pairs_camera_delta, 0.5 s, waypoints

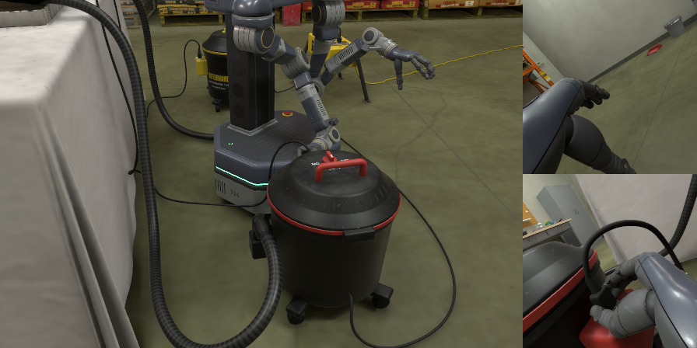R 155 -14 1377, 7 71 -70, -96 -15 -25, 20, tips 24 30 124, 22 66 126, 6 62 124, -10 43 56, -22 42 51. L 536 -327 1502, 34 94 5, -53 15 83, 96, tips 15 12 123, 21 -106 124, 4 -106 125, -13 -107 122, -28 -104 102. Camera 1015, -1 -85 -52

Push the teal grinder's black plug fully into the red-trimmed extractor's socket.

R: position x=+0 y=-1 z=-1 rotation rx=-0.1 ry=-0.3 rz=-0.1 grip=+16 thumb thumb_x=-2 thumb_y=-10 thumb_z=+0 index index_x=+0 index_y=+9 index_z=-1 middle middle_x=+0 middle_y=+10 middle_z=+0 ring ring_x=+0 ring_y=-1 ring_z=+2 little little_x=+1 little_y=-1 little_z=+1 | L: position x=+0 y=+0 z=+0 rotation rx=+0.2 ry=-0.5 rz=+0.2
